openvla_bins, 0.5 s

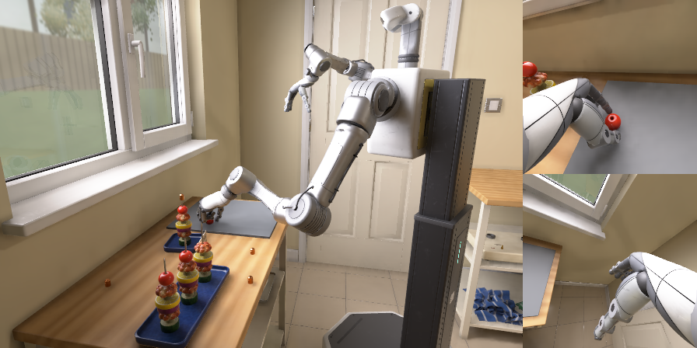R 165 -297 1541, 1 97 26, -73 -17 67, 104, tips 9 -10 133, 25 112 135, 7 113 135, -11 113 131. L -204 177 1311, -13 78 62, 94 -9 32, 23, tips 14 -22 134, 16 -76 135, 7 -47 80, -11 -44 71. Base. Camera 536, -1 -97 -26

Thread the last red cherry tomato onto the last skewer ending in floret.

128 128 128 128 128 128 255 128 128 128 128 128 128 128 128 128 128 128 128 128 129 128 128 128 128 39 129 126 128 128 131 128 128 128 128 128 128 128 128 128 128
